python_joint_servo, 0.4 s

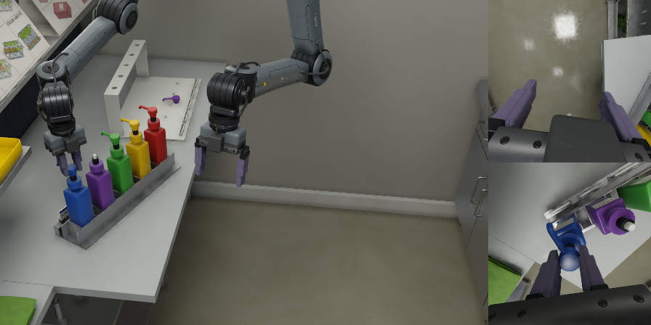R joints 33 -3 -25 47 -45 -74 -23, 536 -52 240, 0 0 -100, -100 0 0, 28. L joints -18 3 9 124 20 -98 -2, 343 351 359, 16 7 -99, 42 -91 0, 94. Torso joints 776. Base. Camera 1007 1179 1183, -53 -60 -60, -75 66 1
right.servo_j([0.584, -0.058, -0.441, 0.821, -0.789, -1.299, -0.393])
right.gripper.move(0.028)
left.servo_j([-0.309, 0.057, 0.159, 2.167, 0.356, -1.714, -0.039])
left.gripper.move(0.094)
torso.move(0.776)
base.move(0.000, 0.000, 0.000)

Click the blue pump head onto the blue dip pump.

right.servo_j([0.574, -0.060, -0.418, 0.850, -0.817, -1.329, -0.379])
right.gripper.move(0.000)
left.servo_j([-0.308, 0.058, 0.158, 2.168, 0.356, -1.715, -0.038])
